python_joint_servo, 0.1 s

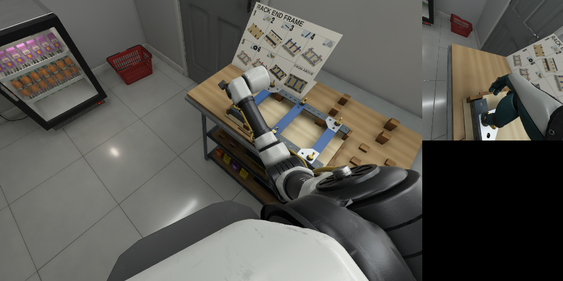R joints 18 20 89 8 -72 20, 531 -392 105, 0 1 -100, 94 -34 -1, 50, tips 16 11 124, 24 76 126, 7 76 126, -10 40 66, -21 39 59. Torso joints 440. Base. Head -26 57. Camera 54 -35 709, 48 -23 -84, -44 -90 0
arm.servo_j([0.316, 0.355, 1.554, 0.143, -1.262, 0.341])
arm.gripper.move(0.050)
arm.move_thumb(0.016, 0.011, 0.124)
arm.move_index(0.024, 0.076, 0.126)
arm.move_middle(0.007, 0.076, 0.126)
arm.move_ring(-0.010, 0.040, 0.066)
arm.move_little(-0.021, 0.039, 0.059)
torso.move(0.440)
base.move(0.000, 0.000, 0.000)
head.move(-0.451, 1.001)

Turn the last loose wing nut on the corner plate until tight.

arm.servo_j([0.327, 0.402, 1.524, 0.238, -1.223, 0.254])
arm.gripper.move(0.033)
arm.move_thumb(0.018, 0.018, 0.124)
arm.move_index(0.024, 0.077, 0.126)
arm.move_middle(0.006, 0.077, 0.125)
arm.move_ring(-0.010, 0.040, 0.065)
arm.move_little(-0.021, 0.039, 0.060)
